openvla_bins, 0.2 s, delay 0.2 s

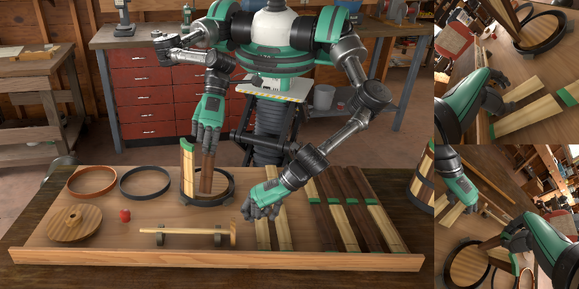R -16 5 872, -13 80 59, -13 57 -81, 9, tips 15 36 125, 21 61 127, 3 60 128, -10 40 66, -21 39 60. L 121 194 885, 0 86 51, 100 1 -3, 39, tips 15 -20 124, 24 -74 125, 6 -74 125, -10 -40 66, -22 -39 60. Base. Camera 1440, -1 -86 -52

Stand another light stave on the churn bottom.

128 130 125 122 125 131 0 128 128 128 128 128 128 128 128 128 128 128 128 128 128 128 128 135 132 129 128 128 104 128 128 128 128 128 128 128 128 128 128 128 128 128 128 128 128 128 128
